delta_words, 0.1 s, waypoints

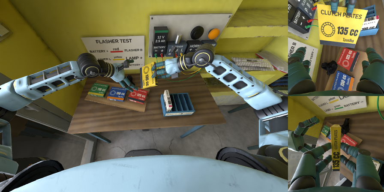R 60 352 375, -70 66 29, 72 59 37, 15, tips 19 -15 129, 19 16 130, -19 15 129, -19 -16 130. L -63 377 382, 62 66 43, 16 43 -89, 112, tips 19 77 124, 19 -78 124, -19 -77 124, -19 77 124. Base. Head -4 56. Camera 619, 0 83 55, 100 0 0

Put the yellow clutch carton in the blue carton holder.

R right 61 up 3 near 15 tipnear 7 cw 3 tipright 13 close 15t500523487i500465478m500466478r500537476 L left 23 down 22 away 7 tipnear 9 ccw 13 tipleft 3t500500501i500500501m500499500r500500500 B501500500 E500499
